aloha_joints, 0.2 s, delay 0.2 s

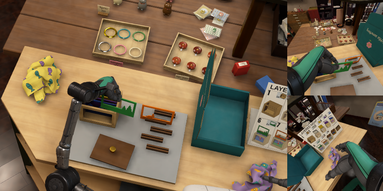R joints 10 115 66 131 -71 84 -43, 418 -142 299, 42 63 -65, 62 -73 -31, 96, tips 15 -12 123, 21 106 124, 4 106 125, -13 107 122, -28 104 102. L joints 15 81 53 94 97 -93 32, 469 482 248, 17 -52 -84, -95 -31 0, 0, tips 15 -39 124, 16 -53 125, 7 -44 67, -10 -41 59, -22 -40 54. Torso joints 106. Base. Camera -384 110 1694, 52 17 -84, 43 -90 9
[0.266, 1.413, 0.920, 1.635, 1.701, -1.629, 0.567, 0.00, 0.015, -0.039, 0.124, 0.016, -0.053, 0.125, 0.007, -0.044, 0.067, -0.010, -0.041, 0.059, -0.022, -0.040, 0.054, 0.181, 2.015, 1.153, 2.292, -1.233, 1.466, -0.747, 1.00, 0.015, -0.012, 0.123, 0.021, 0.106, 0.124, 0.004, 0.106, 0.125, -0.013, 0.107, 0.122, -0.028, 0.104, 0.102, 0.106, 0.000, 0.000, 0.000]

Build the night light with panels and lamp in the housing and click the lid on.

[0.243, 1.498, 0.881, 1.356, 1.727, -1.604, 0.334, 0.00, 0.015, -0.045, 0.122, 0.017, -0.048, 0.124, 0.007, -0.044, 0.067, -0.010, -0.041, 0.059, -0.021, -0.040, 0.054, 0.178, 2.013, 1.151, 2.295, -1.236, 1.464, -0.746, 1.00, 0.015, -0.012, 0.123, 0.021, 0.106, 0.124, 0.004, 0.106, 0.125, -0.013, 0.107, 0.122, -0.028, 0.104, 0.102, 0.107, 0.000, 0.000, 0.000]
